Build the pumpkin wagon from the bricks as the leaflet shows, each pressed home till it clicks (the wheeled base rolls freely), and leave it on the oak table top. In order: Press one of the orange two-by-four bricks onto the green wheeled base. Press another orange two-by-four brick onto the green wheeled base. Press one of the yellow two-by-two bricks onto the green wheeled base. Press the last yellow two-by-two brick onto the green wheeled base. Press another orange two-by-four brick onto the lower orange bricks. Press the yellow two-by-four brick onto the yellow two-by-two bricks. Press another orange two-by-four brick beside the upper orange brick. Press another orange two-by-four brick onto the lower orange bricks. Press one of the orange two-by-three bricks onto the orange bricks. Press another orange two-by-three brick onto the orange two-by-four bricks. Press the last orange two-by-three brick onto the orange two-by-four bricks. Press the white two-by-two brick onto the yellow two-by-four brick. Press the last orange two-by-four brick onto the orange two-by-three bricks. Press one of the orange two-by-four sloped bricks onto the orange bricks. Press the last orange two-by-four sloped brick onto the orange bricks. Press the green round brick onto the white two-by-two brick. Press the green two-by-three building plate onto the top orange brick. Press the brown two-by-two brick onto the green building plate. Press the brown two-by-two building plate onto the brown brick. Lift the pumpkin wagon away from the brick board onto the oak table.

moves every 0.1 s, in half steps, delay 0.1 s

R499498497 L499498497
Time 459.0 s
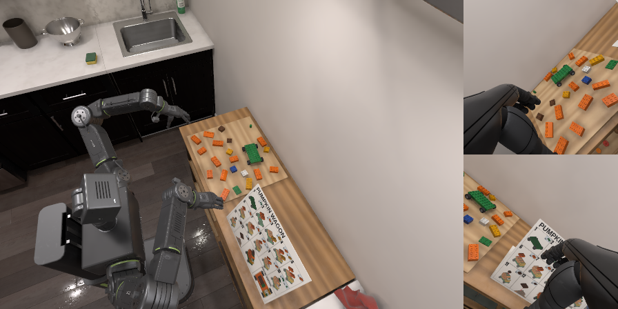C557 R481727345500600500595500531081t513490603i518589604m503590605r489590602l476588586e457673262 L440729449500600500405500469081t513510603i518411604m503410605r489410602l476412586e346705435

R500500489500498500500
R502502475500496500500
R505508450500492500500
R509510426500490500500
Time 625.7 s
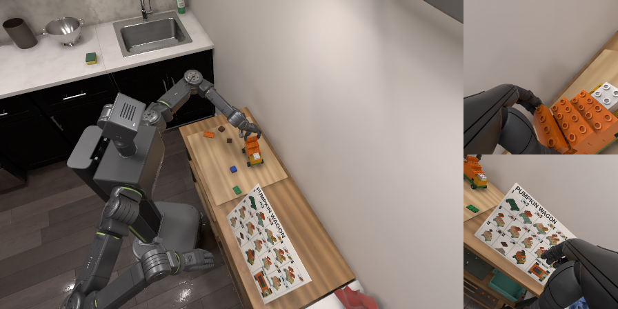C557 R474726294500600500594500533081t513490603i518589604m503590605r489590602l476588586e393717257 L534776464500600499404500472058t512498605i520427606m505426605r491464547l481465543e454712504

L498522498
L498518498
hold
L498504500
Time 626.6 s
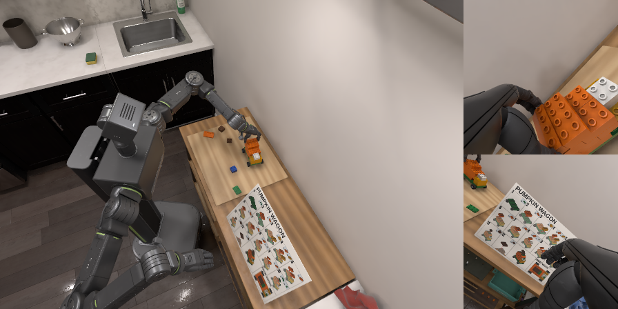C557 R474726294500600500594500533081t513490603i518589604m503590605r489590602l476588586e393717257 L534779463500600499404500472058t512498605i520427606m505427605r491464547l481465543e455713504

L498524502t503461493i498521497m500517497
L498530504502500496500t503461492
L498536504
L498534506t503461492i499520497m499518496
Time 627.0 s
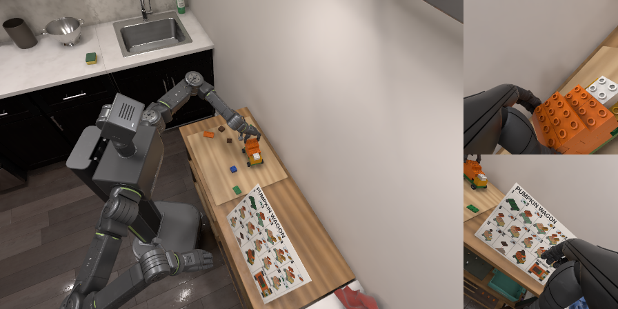C557 R473726294500600500594500533081t513490603i518589604m503590605r489590602l476588586e393717257 L534781463502600499404502471057t512497605i520428605m505427605r491464547l481465543e455714503

L496530506500500500500
L498520506
hold
hold
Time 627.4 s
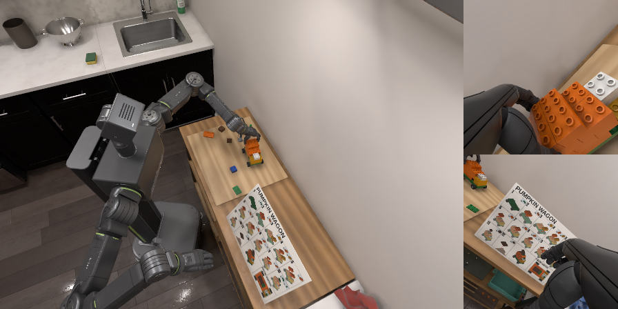C557 R473726294500600500594500533081t513490603i518589604m503590605r489590602l476588586e393717257 L534782463504600499404503472057t512498604i520428605m505428604r491464547l481465543e455715504

hold
hold
L498508502t501479499i499510500m500509499
L498500500500500500500t500499500i500500501m500501500
L498498500t500501500i500499500m500499500
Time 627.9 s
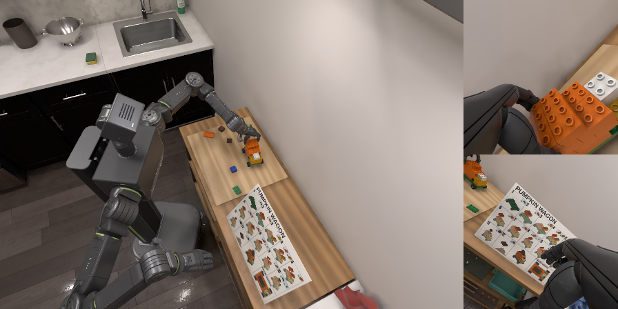C557 R474726294500600500594500533081t513490603i518589604m503590605r489590602l476588586e393717257 L534782463504600499404503472059t512498604i520427605m505427604r491464547l481465543e455715504

Lt500502500i500499500m500499500
Lt500501500i500498499m500498500
L496494502t500501500i500497500m500497500
L498482500t500504500i500493500m500494500r500500501l500501502
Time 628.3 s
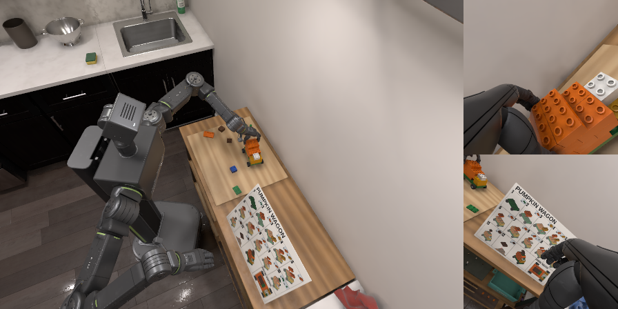C557 R474726294500600500594500533081t513490603i518589604m503590605r489590602l476588586e393717257 L534782463504600499404503472064t512501604i520425605m505425604r491464547l481465543e455715504

L496466502t501501500i500496500m500497500r501503503l501502503
L490446504500502500500t501504500i500494500m500494501r500502505l501502505
L476434510500506500500t501502500r500501503l500500503
L442450525500512502500t500502500r500500502l500500503
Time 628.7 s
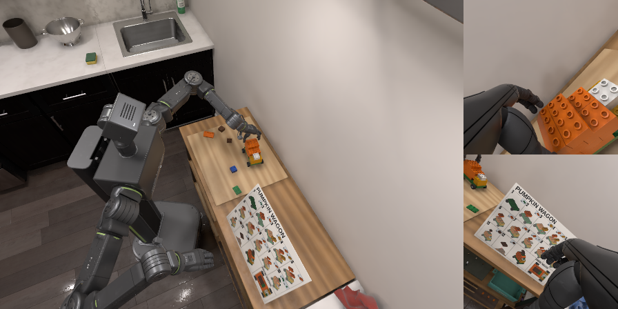C557 R474726294500600500594500533081t513490603i518589604m503590605r489590602l476588586e393717257 L533775464504600499404503473074t513505604i520417605m505418605r491466551l482467547e451713506

L411478540500520502500r500500502
L389508550500524502500m500499500
L381526552500526502500r500500502l500500501
L381538552500526502500r500500502
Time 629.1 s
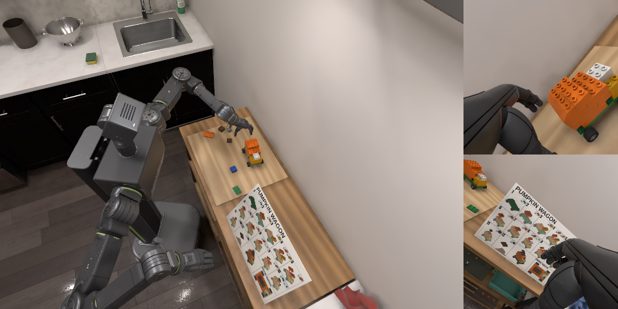C557 R474726294500600500594500533081t513490603i518589604m503590605r489590602l476588586e393717257 L517773471503600499401503485076t513505604i520417605m505417605r492466553l482467549e432715513

L381542550500526504500e358520513
L383546550500526504500l501500501e360520503
L383548550500524502500r500500501
L385550550500524502500
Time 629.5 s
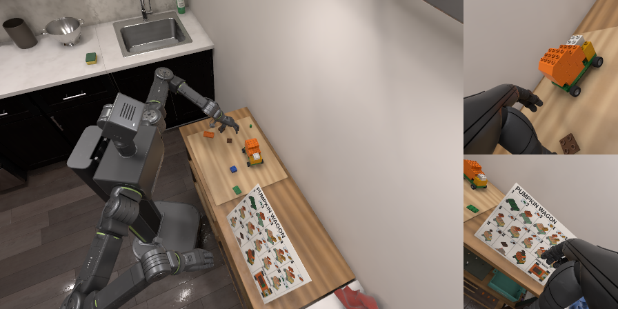C557 R474726294500600500594500533081t513490603i518589604m503590605r489590602l476588586e393717257 L497781480502600499400502500076t512505604i520417605m505417605r492466555l482467550e408718514

L387552550500524502500
L391550546500524502500e401474476
L399548544500522502500e420468478
L419538536502518502500e448466481
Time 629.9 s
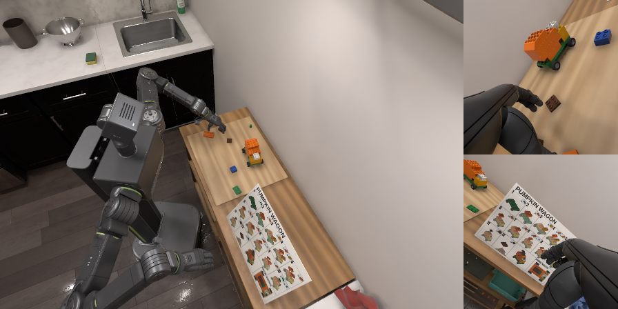C557 R474726294500600500594500533081t513490603i518589604m503590605r489590602l476588586e393717257 L478790488501600499401501514076t512505604i520417605m505417605r492466555l482467550e390715510

L441528527502512502500
L464518517
hold
hold
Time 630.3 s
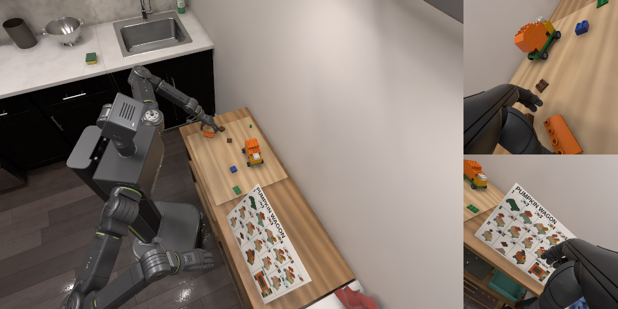C557 R474726294500600500594500533081t513490603i518589604m503590605r489590602l476588586e393717257 L471793492500600500402500519076t512505604i520417605m505417605r492466555l482467550e386710509

hold
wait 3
L500500498500502500500
hold
hold
